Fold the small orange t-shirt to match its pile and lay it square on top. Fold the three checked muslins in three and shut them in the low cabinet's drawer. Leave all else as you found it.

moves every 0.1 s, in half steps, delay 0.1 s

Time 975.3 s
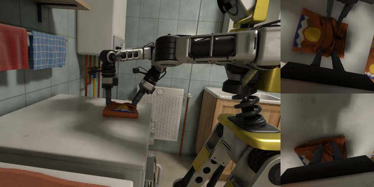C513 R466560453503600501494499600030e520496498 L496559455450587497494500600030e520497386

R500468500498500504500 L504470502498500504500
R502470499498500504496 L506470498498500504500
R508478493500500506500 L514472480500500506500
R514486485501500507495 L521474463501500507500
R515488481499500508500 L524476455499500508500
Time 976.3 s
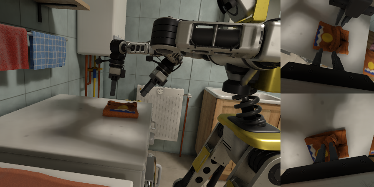C513 R472550447491600500494500600014e523492503 L506545440440580497494500600030e515487374

R517488483499500508500 L526474456498500507500
R517488483500500506500 L526478459498500507500e497474481
R509492489500500503500 L515486474e501474492
R503498497
L500500500500498500500
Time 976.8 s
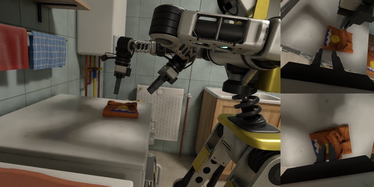C513 R475547443485599500494499600010e523490504 L511539430436576496494500600030e515482370

R500502500500500500500
L500500500500500500500
R503504497
R511524491499500496500
R518546484499500490500
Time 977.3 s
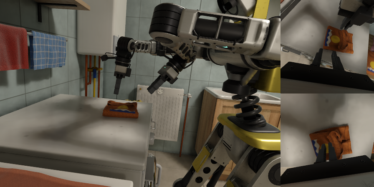C513 R476548443486599499494500600010e523492503 L511540431436576496494500600030e515482370

R521558482499500487500
R521556482501500489500
R513544491502500493500
R504530502500500497500
R500526506
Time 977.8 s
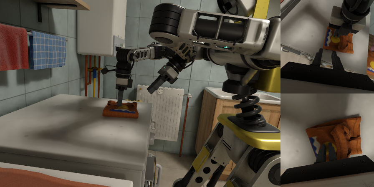C513 R481561439495600500493500600010e521498500 L511540430436577496494500600030e515482370

R499524508
R500514516500500500497
R500504524
R498500528500500500506
R498500528e510492518
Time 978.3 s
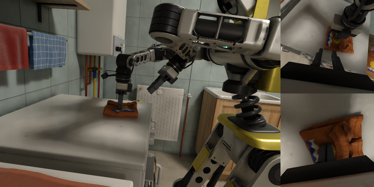C513 R480565444495600500494500600009e523499503 L511540431436577496494500600030e515482370

R498500528e511488519
R498500528e512496516 L500500500
R500502527e513500518
R500502527
R501500528
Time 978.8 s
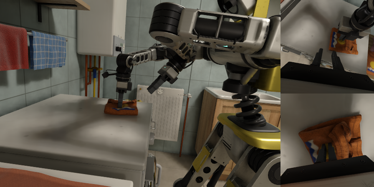C513 R480566452495600500494500600008e526498508 L511540431436577496494500600030e515482370

R499498530
R498500528
R498502528
R500502527
R500500527
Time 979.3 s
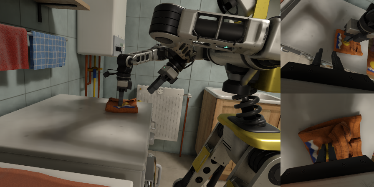C513 R480566459495600500494500600008e530497512 L511540431436577496494500600030e515482370

R498500525
R498502528
R500502527
R500500527
R498500525
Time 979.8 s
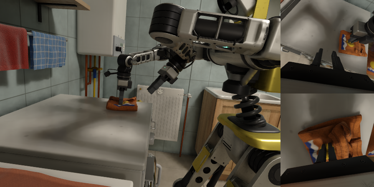C513 R479566466495600500494500600008e533497516 L511540431436577496494500600030e515482370

R500502527
R500502527
R500502527
R500500527
R498496525
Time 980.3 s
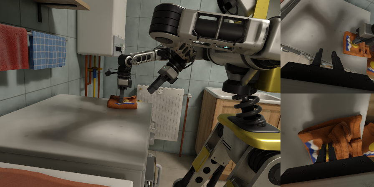C513 R479566473495600500494500600008e537497519 L511540431436577496494500600030e515482370

R497478515500500503500
R497460505500500506500
R499450498498500507500
R498448494499500508500
R493454474501500510500
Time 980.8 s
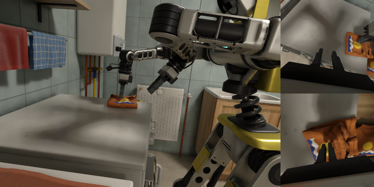C513 R479557476491600499494501600008e540494522 L511540431436577496494500600030e515482370

R489460451499500511500e480478486
R489462438499500511500e473480481
R487462437501500513500
R489462438499500514500
R490464443498500513500
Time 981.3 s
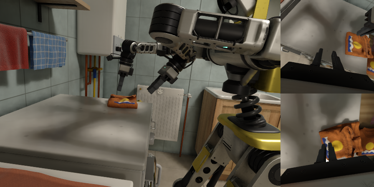C513 R476546462479598499494500600008e534489517 L511540431436576496494500600030e515482370

R494478463
hold
hold
hold
R501502507496512498503 L492504509499512496504
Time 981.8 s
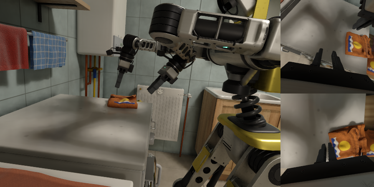C513 R475542456475597498494500600008e532489515 L511540431436577496494500600030e515482370

R502502514492526497508 L483508517496526490509
R504504520488534492500 L476512524497534487500
R506506522485538492505 L474512528498540486506
R505506524484544490500 L469514532499546487500
R505506527485548489506 L469514535501550489506
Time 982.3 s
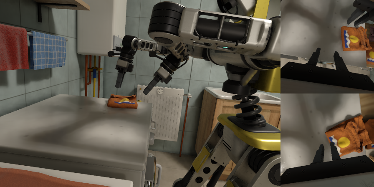C513 R476543460480598495522510597021e535490518 L506542436445583511522502598045e513483362

R506506529485550486500 L468514536502554490500
R506506529485552486507 L466514537503558492507
R508506530485554486500 L463514540507560496500
R508506530486554483506 L463514540510558499507
R506506532487554482500 L465514539510558502500
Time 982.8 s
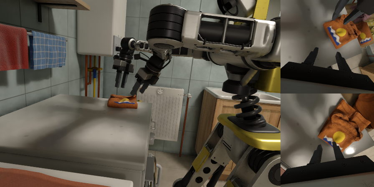C513 R478545468488599488566516573041e539492522 L497546447464585538568496573065e512488354

R506506529488554484505e512496511 L466512537512558505506
R506506529490552482500 L468510536517554507500e501528489
R505504527491550484505 L468510533518550508505
R507506526493544485500 L469508532516546512500
R507506523493540485503 L472508529517542514504
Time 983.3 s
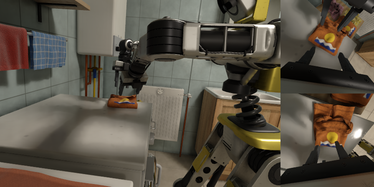C513 R479546476497598482595509531050e543491524 L487550456485577562595494531076e512497353

R504504520495536485500 L477506525516534512500
R503504516497528487500 L483508520514528509500
R502508506498516494500 L490518516508518506500
R503514497 L495530510
R502518493 L499534508
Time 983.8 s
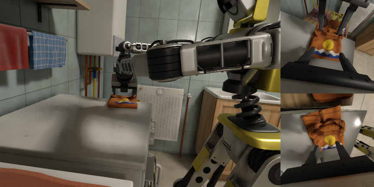C513 R480548479501598478600500506053e544492525 L483553462496568573600500506080e514508357

R502518493 L501534507
R502518493 L501536507
R502516493 L498536507
R502516493 L499536508
R502518493 L499532508
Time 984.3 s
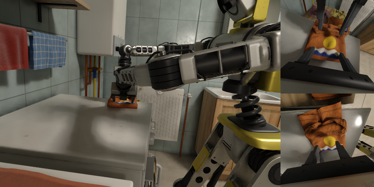C513 R481553478501598478600500506053e543494524 L483563464496568573600500506080e516513361

R500528494 L501522504
R500536494
R500540494
R500538497
R499524498
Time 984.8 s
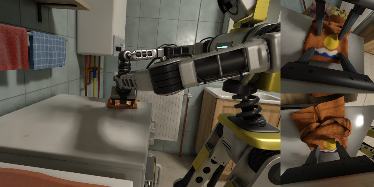C513 R481562476501598478600500506053e542497523 L483566465495568573600500506080e517515362

hold
hold
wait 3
R498498501
hold
hold
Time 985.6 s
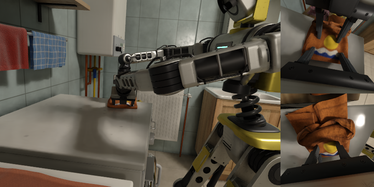C513 R481563476501598478600500506053e542498523 L483566465495568573600500506080e517515362

hold
R500502500 L500504494
R500506500 L499504490
L499506487
R500506500500500497500 L500506484499498498500
L501506480
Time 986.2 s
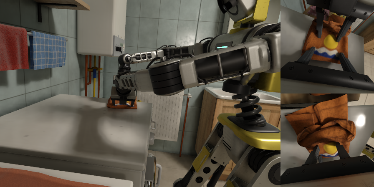C513 R481564476501598478600500506053e542498523 L483566464495568573600500506080e517515359

R500502500500500500500 L500504476
R500502503 L500504473
R500502506 L500506473
L502506475
R498500504 L500504473
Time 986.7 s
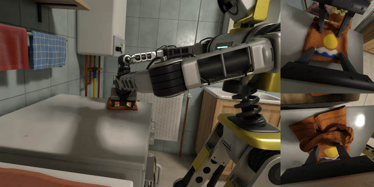C513 R481565477502598478600500506053e542498523 L483566458495568573600500507080e516515353

L500504473
R500500503 L500506473
R500500503 L500506473
R498502504 L503504473
R498502504 L502506475
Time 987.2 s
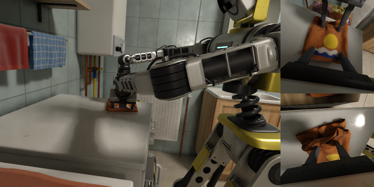C513 R481564477502598478600500506053e542498523 L483566452495568573600500507080e516514347

R500500503 L502506475
R501500504 L500504473
L502504472
R498502504 L500506473
R498502504 L502506475
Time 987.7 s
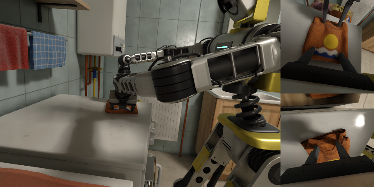C513 R481565478502598478600500506053e543498524 L484566445495568573600500507080e517514341

R498500504 L502504475
R500500503 L502504475
R500500503 L502506475
R500502503 L502506475
R500502506 L503504473
